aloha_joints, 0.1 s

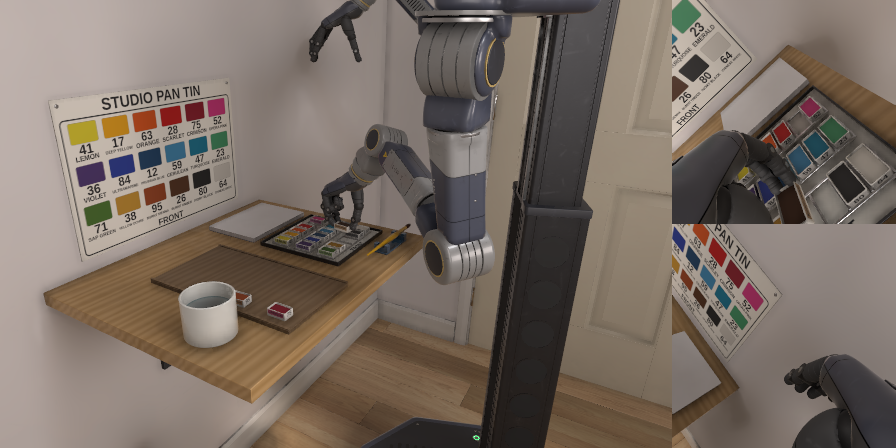R joints 92 88 -45 111 93 -98 18, 366 -384 409, 0 0 -100, 100 0 0, 96, tips 15 -12 123, 21 106 124, 4 106 125, -13 107 122, -28 104 102. L joints 63 -6 -124 107 -25 -78 30, 295 -105 63, 1 -1 -100, -88 47 -2, 34, tips 15 -22 124, 24 -71 125, 6 -71 125, -10 -42 56, -22 -42 51. Torso joints 674. Base. Camera 117 965 495, 17 -91 -37, -98 -18 0
[1.097, -0.109, -2.158, 1.871, -0.428, -1.353, 0.522, 0.35, 0.015, -0.022, 0.124, 0.024, -0.071, 0.125, 0.006, -0.071, 0.125, -0.010, -0.042, 0.056, -0.022, -0.042, 0.051, 1.609, 1.534, -0.782, 1.938, 1.618, -1.708, 0.318, 1.00, 0.015, -0.012, 0.123, 0.021, 0.106, 0.124, 0.004, 0.106, 0.125, -0.013, 0.107, 0.122, -0.028, 0.104, 0.102, 0.674, 0.000, 0.000, 0.000]

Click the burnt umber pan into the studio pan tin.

[1.054, -0.197, -2.139, 1.792, -0.563, -1.355, 0.629, 0.20, 0.017, -0.049, 0.116, 0.022, -0.056, 0.122, 0.006, -0.058, 0.120, -0.011, -0.042, 0.057, -0.022, -0.042, 0.051, 1.607, 1.537, -0.782, 1.938, 1.618, -1.708, 0.321, 1.00, 0.015, -0.012, 0.123, 0.021, 0.106, 0.124, 0.004, 0.106, 0.125, -0.013, 0.107, 0.122, -0.028, 0.104, 0.102, 0.674, 0.000, 0.000, 0.000]
